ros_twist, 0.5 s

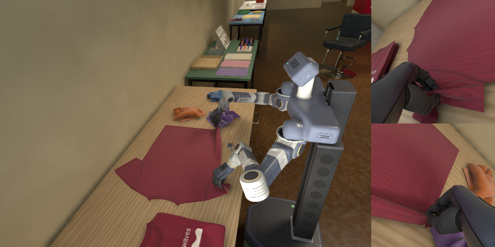R 507 -239 881, -17 1 -99, 99 1 -17, 0, tips 14 44 122, 22 53 126, 2 48 124, -12 47 122, -28 49 109. L 391 239 835, 0 0 -100, -86 -51 0, 3, tips 16 -38 123, 21 -56 125, 4 -57 124, -13 -54 122, -27 -56 109. Base. Camera 216 1125 1801, 30 -79 -54, -95 -30 -9

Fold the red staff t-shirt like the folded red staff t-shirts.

right_twist: {linear: {x: 0.000, y: 0.000, z: 0.000}, angular: {x: 0.00, y: 0.00, z: 0.00}}
right_gripper: {position: 0.000}
right_thumb: {thumb_x: 0.000, thumb_y: 0.000, thumb_z: 0.000}
right_index: {index_x: 0.000, index_y: 0.000, index_z: 0.000}
right_middle: {middle_x: 0.000, middle_y: 0.000, middle_z: 0.000}
right_ring: {ring_x: 0.000, ring_y: 0.000, ring_z: 0.000}
right_little: {little_x: 0.000, little_y: 0.000, little_z: 0.000}
left_twist: {linear: {x: 0.001, y: 0.000, z: 0.000}, angular: {x: 0.00, y: 0.00, z: 0.00}}
left_gripper: {position: 0.001}
left_thumb: {thumb_x: 0.001, thumb_y: -0.004, thumb_z: -0.001}
left_index: {index_x: 0.000, index_y: 0.003, index_z: 0.000}
left_middle: {middle_x: 0.000, middle_y: 0.001, middle_z: 0.003}
left_ring: {ring_x: 0.000, ring_y: 0.005, ring_z: 0.000}
left_little: {little_x: 0.000, little_y: 0.002, little_z: 0.000}
cmd_vel: {linear: {x: 0.000, y: 0.000}, angular: {z: 0.000}}
